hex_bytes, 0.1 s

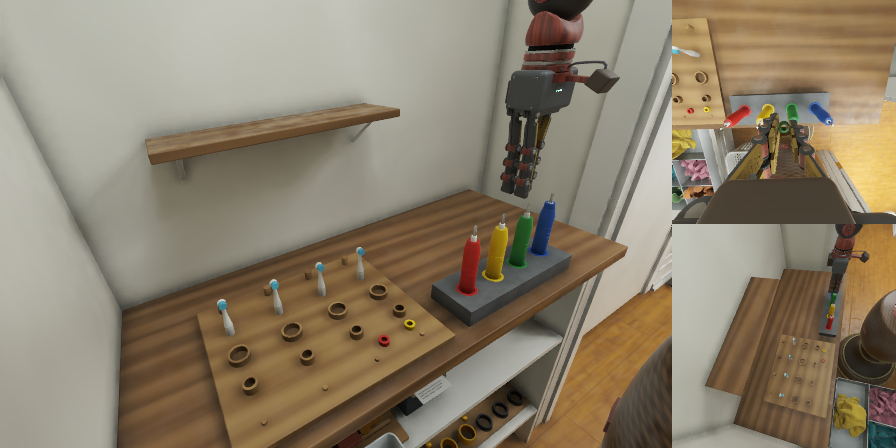R 306 225 532, -1 100 -1, 87 1 50, 15. Base. Camera 432, -3 47 88, 100 7 0

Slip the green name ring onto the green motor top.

7EB837833800800800FF0800800800
